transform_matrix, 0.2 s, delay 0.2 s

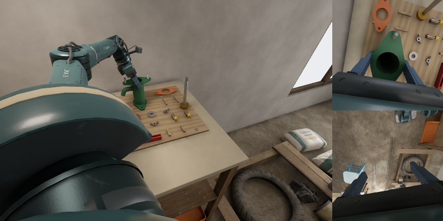R 357 -382 371, 0 0 -100, 0 100 0, 110. L 380 737 140, 35 -10 -93, -27 -96 0, 76. Base. Head 54 40. Camera 79 69 558, 45 62 -64, 81 -58 0
right matrix: -1.000 0.000 0.000 0.357 0.000 1.000 0.000 -0.382 0.000 0.000 -1.000 0.371; gripper: 0.110
left matrix: 0.895 -0.273 0.353 0.380 -0.254 -0.962 -0.101 0.737 0.367 0.000 -0.930 0.140; gripper: 0.076
base: 0.000 0.000 0.000
head: 0.949 0.700

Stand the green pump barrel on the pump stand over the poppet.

right matrix: -1.000 -0.001 0.000 0.357 -0.001 1.000 0.000 -0.382 0.000 0.000 -1.000 0.371
left matrix: 0.914 -0.173 0.368 0.383 -0.161 -0.985 -0.065 0.740 0.373 0.000 -0.928 0.195; gripper: 0.064
head: 0.947 0.700
